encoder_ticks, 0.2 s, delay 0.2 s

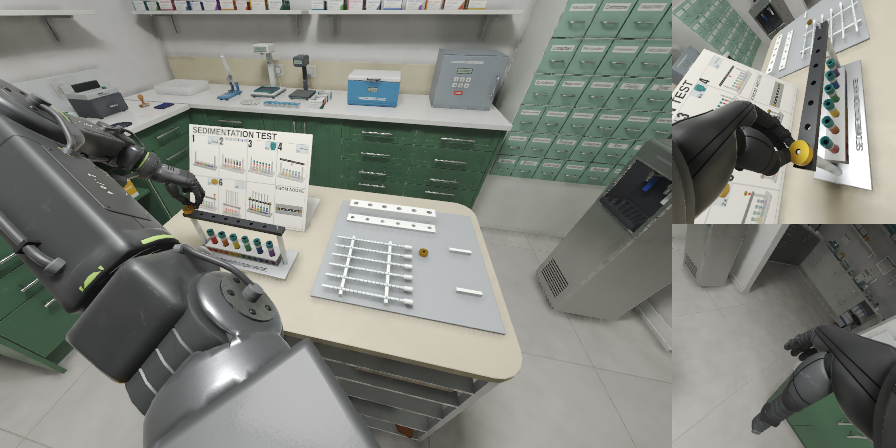R joints 5 124 5 133 83 -64 82, 416 -339 1116, 0 0 -100, 88 -48 0, 81, tips 13 -10 103, 18 89 104, 3 90 105, -11 90 102, -24 88 86. L joints 37 126 -98 65 5 69 72, 106 711 1018, 0 0 -100, -98 22 0, 0, tips 10 -39 101, 19 -48 105, 5 -49 105, -8 -35 50, -18 -34 45. Torso joints 723. Base. Head 54 41. Camera 103 70 1401, 45 61 -66, 80 -59 0
2100,3457,2103,3565,2994,1320,2980,81,13,-10,103,18,89,104,3,90,105,-11,90,102,-24,88,86,2470,3485,935,2787,2108,2834,2871,0,10,-39,101,19,-48,105,5,-49,105,-8,-35,50,-18,-34,45,723,0,0,2048,2657,2513

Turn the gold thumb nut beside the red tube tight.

2104,3455,2100,3565,2994,1320,2978,81,13,-10,103,18,89,104,3,90,105,-11,90,102,-24,88,86,2452,3506,955,2787,2107,2853,2888,5,13,-30,104,19,-47,105,5,-47,105,-8,-34,53,-18,-33,48,723,0,0,2048,2657,2513
